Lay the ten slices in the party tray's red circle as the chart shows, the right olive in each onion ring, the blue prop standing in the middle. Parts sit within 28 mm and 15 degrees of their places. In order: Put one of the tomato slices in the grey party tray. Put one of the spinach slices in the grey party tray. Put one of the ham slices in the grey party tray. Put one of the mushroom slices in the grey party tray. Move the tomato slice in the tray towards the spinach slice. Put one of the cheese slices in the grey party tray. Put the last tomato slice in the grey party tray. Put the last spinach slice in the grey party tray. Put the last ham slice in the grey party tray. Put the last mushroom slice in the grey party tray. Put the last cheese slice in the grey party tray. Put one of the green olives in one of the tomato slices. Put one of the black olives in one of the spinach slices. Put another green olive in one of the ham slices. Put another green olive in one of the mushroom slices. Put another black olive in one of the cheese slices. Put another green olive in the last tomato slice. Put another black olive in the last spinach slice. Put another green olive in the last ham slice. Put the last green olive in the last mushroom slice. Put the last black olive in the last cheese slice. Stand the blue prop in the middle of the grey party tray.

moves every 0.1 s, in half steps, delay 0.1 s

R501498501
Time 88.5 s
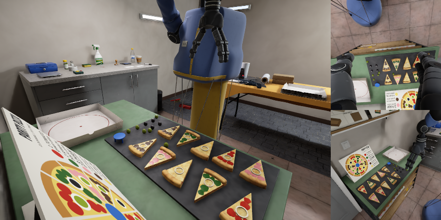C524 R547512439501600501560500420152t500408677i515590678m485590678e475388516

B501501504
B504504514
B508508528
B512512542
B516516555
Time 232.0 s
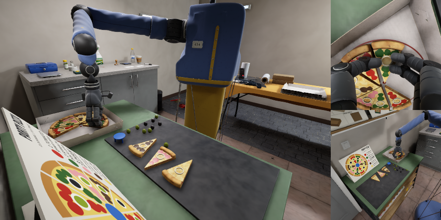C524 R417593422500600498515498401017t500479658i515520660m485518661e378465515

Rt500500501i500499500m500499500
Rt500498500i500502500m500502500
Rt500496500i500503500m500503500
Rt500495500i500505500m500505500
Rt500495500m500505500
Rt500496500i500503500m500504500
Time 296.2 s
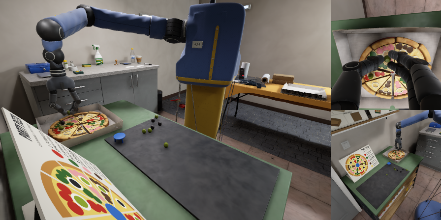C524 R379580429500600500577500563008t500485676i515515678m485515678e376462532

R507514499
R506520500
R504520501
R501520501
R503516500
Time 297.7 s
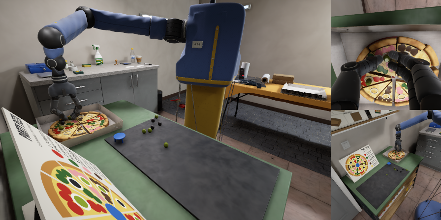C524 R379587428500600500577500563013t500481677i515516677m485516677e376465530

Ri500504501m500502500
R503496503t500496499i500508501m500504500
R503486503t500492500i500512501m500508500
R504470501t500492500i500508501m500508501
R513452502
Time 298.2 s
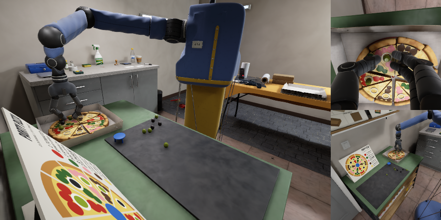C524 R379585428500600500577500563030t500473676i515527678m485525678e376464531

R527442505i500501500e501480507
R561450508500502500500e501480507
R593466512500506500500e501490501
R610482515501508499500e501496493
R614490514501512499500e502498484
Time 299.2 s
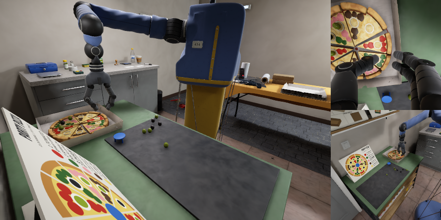C524 R423574433499600500586501551034t500471676i515527678m485527678e377459527

R616498515500512497500e512496449
R616498515501512499500e512492444
R614498514501512499500e516490437
R614498514500514497500e522496431
R616498515500514497500e525498425
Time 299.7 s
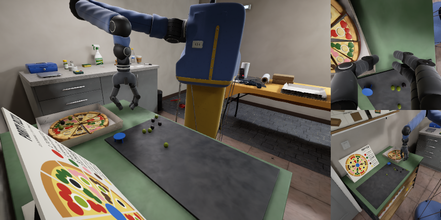C524 R453575437499600500591501541034t500471676i515527678m485527678e381455510

R614500517500512497500e531498420
R613504515501512499500e535498413
R603512514501512499500e539502414
R588522512500512497500e538512427
R558530508500510497500
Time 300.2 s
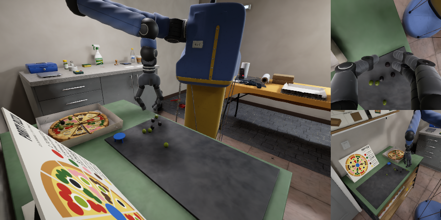C524 R482577440499600500596501529034t500471676i515527678m485527678e391453485

R532532505500508497500
R516522504
hold
hold
hold
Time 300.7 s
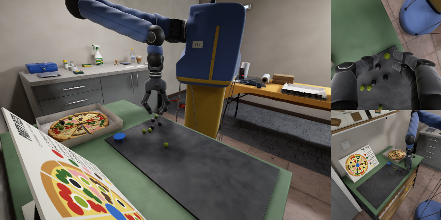C524 R488582441500600500597500525034t500471676i515527678m485527678e395458477

R503504497t500508500i500492500m500491500
R504514496t500511500i500488500m500488500
R503520497t500512500i500488500m500488500
R503520500t500502499i500498499m500497499
R503518503t500502500i500497500m500497500
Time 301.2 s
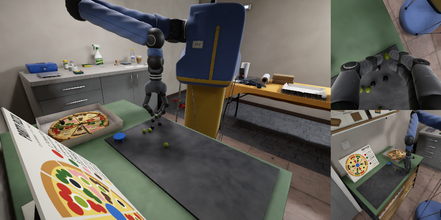C524 R488586440500600500597500525012t500482676i515517678m485516678e395460476

R503516503t500502500i500498500m500498500
R503510500t500504500i500497500m500497500
R503502500t500502500i500498500m500499500
Ri500498499m500498499
Rt500501499
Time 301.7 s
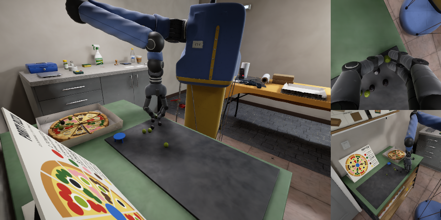C524 R488589441500600500597500525009t500484676i515515678m485514678e395463475

Rt500502499m500497499
R501490501
R501478501i500498500m500498500
R501460501e496470516
R493444501
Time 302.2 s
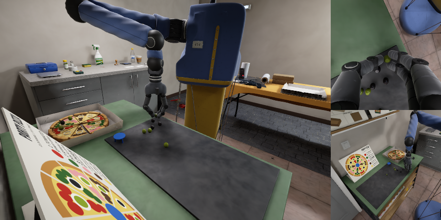C524 R488586441501600500597499525008t500484676i515515678m485513678e395462476

R463440500
R431444498
R402462498
R384480496e452500617
R378492496
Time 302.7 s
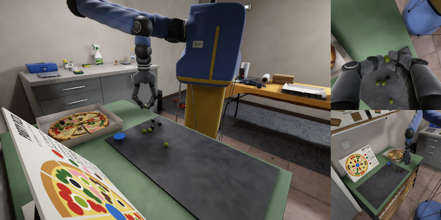C524 R471574440501600500597499525008t500484676i515514678m485513678e387454493

R381496496500500503500
R378498496
R377498494e476520587
R381498496e482514579
R380498497e486512572
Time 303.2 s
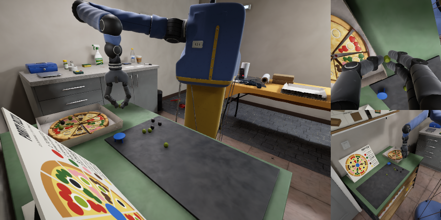C524 R438573439501600500597499525008t500484676i515514678m485513678e378458521

R378496496
R378496496
R377498494
R381502496e497512531
R395508496e498508518
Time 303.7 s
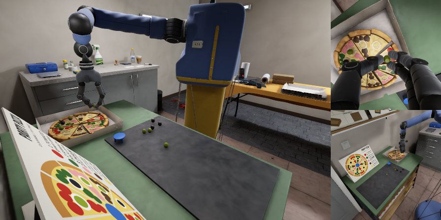C524 R405574438502600500597498525008t500484676i515514678m485513678e376462538

R412514496e498508513
R442524498
R467528498
R487518498
hold
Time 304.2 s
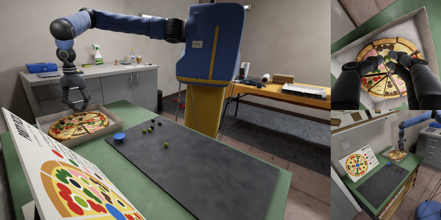C524 R387580438501600500597499525008t500484676i515514678m485513678e375464541

R503496500
hold
R503500500
R504516501
R504532501
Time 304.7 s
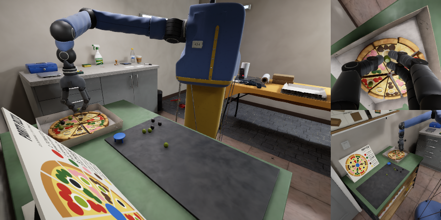C524 R387581438500600500597500525008t500484676i515514678m485513678e375465541

R504530501
R504520501
R503508500
hold
R501500501
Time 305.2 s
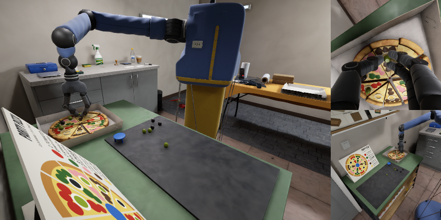C524 R388587438500600500597500525007t500484676i515514678m485513678e375467539

hold
hold
Rt500501500i500499500m500501500
Rt500499500i500501500
Rt500497500i500502500m500503500
Rt500496500i500504500m500504500
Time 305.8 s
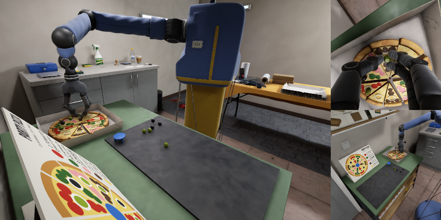C524 R387587438500600500597500525008t500483676i515515678m485513677e375467540

R504496501t500496500i500504500m500505501
Rt500499500
Ri500502500m500505501
Rt500500501
R501490501t500492500i500508500m500510500
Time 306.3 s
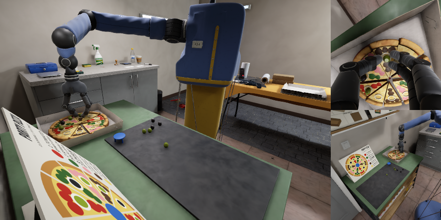C524 R388587438500600500597500525017t500480676i515519678m485518678e375467540

R501478501
R508462500t500493500
R517446497e503480497
R542444495
R579456490501502501500
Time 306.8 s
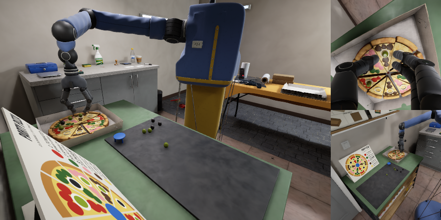C524 R390579437500600499597500525033t500472677i515527678m485527678e375465541

R608476487501504501500
R620488483501504499500e508486445
R629494483501506499500e508486439
R630496482e511486431
R629498483500506497500e515488427
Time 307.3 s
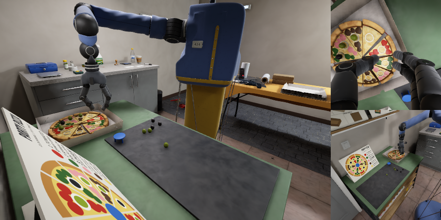C524 R419574433499600500598501521033t500471677i515527678m485527678e377460529

R629498483500506497500e519488420
R632498483500506497500e524490413
R632498483499506499500e529494407
R632498483500506497500e535490404
R629496483500506497500
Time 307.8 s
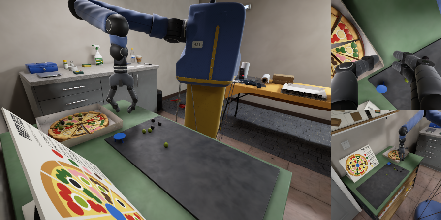C524 R452575428499600500599501516033t500471677i515527678m485527678e383456505

R630498482500506497500
R632500483500506497500e556498392
R622508484e562480397
R602516487500504500500e560472410
R575526491499506499500e547492434
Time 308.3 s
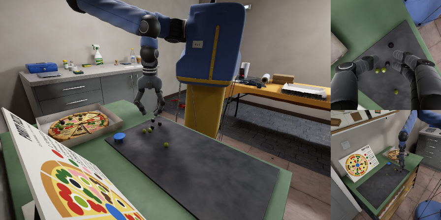C524 R485576423499600500599501511033t500471677i515527678m485527678e397451475

R544532496
R521528499500502497500
hold
hold
hold
